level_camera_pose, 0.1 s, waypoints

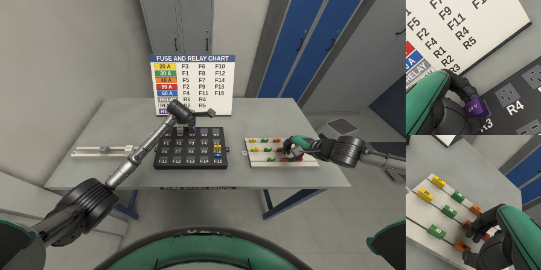R 341 491 300, 1 100 1, 1 -1 100, 19, tips 15 30 124, 24 64 125, 6 64 126, -10 41 66, -22 39 59. L -51 496 450, 3 100 0, -1 0 -100, 22, tips 15 -29 124, 23 -66 125, 5 -65 125, -10 -43 56, -22 -42 51. Base. Head 0 49. Camera 555, 0 77 64, 100 0 0
R585623325501600501501499600019t500500500i500500500m500500500r500500500l500500500 L487624363503600500499500400022t500500500i500500500m500500500r500500500l500500500 B500500500 E500500

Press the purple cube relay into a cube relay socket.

R585626325501600501501499600019i500499500m499499500r500500499l501500499 L487624363503600500499500400009 E501499
